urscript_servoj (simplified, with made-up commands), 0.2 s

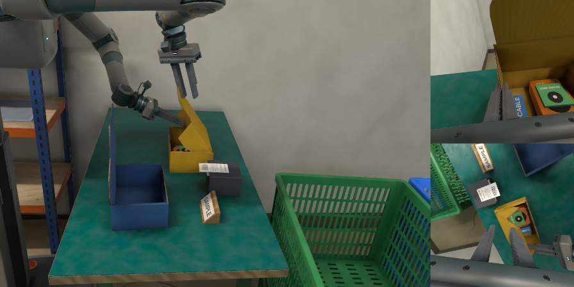R joints 98 11 -108 115 -108 73 52, 538 46 306, 29 7 -95, -80 57 -20, 33. L joints 34 53 -93 118 -37 -69 106, 548 260 113, 91 -3 -42, -3 -100 2, 3. Torso joints 896. Base. Camera 358 -1138 695, 21 88 -43, 98 -19 9
right: servoj([1.7022, 0.1989, -1.8799, 2.0011, -1.8902, 1.2691, 0.9084])
right: rq_move(188)
left: servoj([0.5934, 0.9171, -1.6226, 2.0562, -0.6413, -1.1993, 1.8573])
left: rq_move(250)
set_torso([0.896])
set_base([0.000, 0.000, 0.0000])

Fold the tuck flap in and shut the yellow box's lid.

right: servoj([1.7115, 0.1273, -1.8829, 1.8622, -1.7658, 1.2370, 0.6013])
right: rq_move(182)
left: servoj([0.5940, 0.9150, -1.6248, 2.0514, -0.6348, -1.1953, 1.8542])
left: rq_move(249)
set_torso([0.898])
set_base([0.000, 0.000, -0.0001])
